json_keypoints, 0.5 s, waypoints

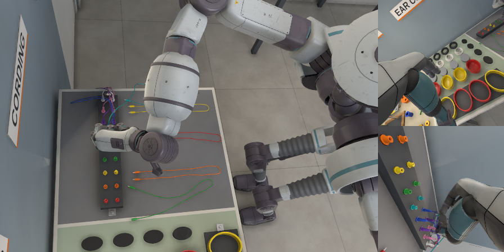R 824 -53 87, 10 -78 -62, 99 13 -1, 0, tips 24 47 133, 27 68 136, 9 56 79. L 435 518 252, 0 0 -100, -100 0 0, 119, tips 21 14 152, 30 -130 154, 6 -130 154. Base. Camera 805 437 1068, -22 -44 -87, -98 11 19
{"right": {"points": [811.6, 39.9, 161.7, 813.6, -54.8, 87.3, 833.4, -52.2, 87.2], "thumb": [24.2, 47.2, 132.9], "index": [27.4, 67.8, 135.6], "middle": [8.9, 55.8, 79.1]}, "left": {"points": [435.5, 518.2, 372.0, 365.9, 518.4, 252.1, 504.9, 518.4, 251.9], "thumb": [21.4, 13.6, 151.9], "index": [29.9, -129.6, 153.6], "middle": [5.8, -130.1, 154.5]}, "base": [0.0, 0.0, 0.000]}

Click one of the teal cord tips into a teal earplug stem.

{"right": {"points": [792.7, 84.7, 112.5, 831.7, -20.0, 67.5, 850.3, -11.0, 67.4], "thumb": [26.1, 55.2, 128.9], "index": [28.4, 60.8, 131.6], "middle": [8.8, 56.0, 79.7]}, "left": {"points": [435.1, 517.8, 372.4, 365.6, 517.9, 252.4, 504.6, 517.8, 252.5]}, "base": [-0.1, -0.1, 0.000]}
